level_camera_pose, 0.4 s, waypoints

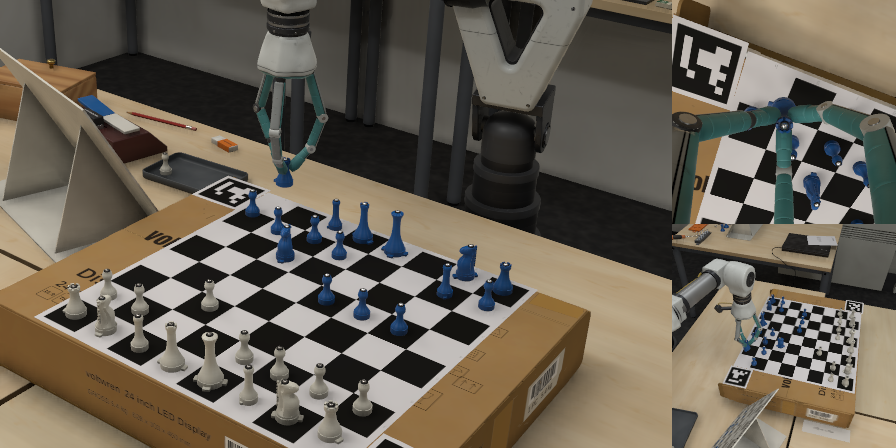R -50 633 1403, 0 100 0, 72 0 -70, 8, tips 0 -10 199, 9 5 199, -9 5 199. Base. Camera 815, 2 46 89, 100 -4 0
R488658601500600500572500430008t500500500i500500500m500500500 B500500500

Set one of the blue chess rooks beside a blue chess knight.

R519650578500600500562499422000t500504499i495497498m505496498
